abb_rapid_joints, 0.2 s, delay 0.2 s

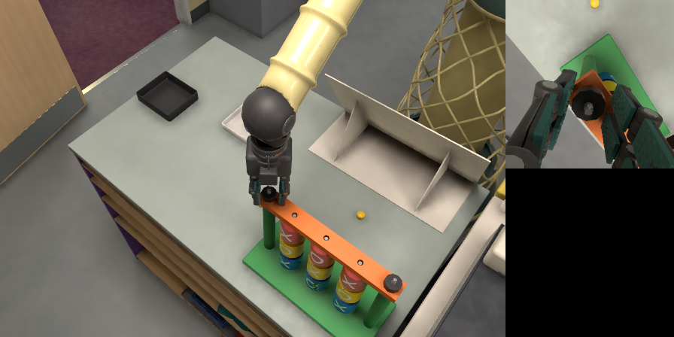R joints 114 1 -7 57 7 -58 144, 981 -284 269, 0 0 -100, -48 88 0, 38. Torso joints 819. Camera 1402 -37 1045, -48 -32 -82, -52 85 -3
MoveAbsJ [114.3,1.0,-6.8,57.0,7.0,-57.7,144.1], vmax, fine, tool0;
g_MoveTo 37.8;
Set_torso [819.0];

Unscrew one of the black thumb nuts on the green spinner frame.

MoveAbsJ [114.2,1.0,-6.8,56.9,7.0,-57.7,144.1], vmax, fine, tool0;
g_MoveTo 0.0;
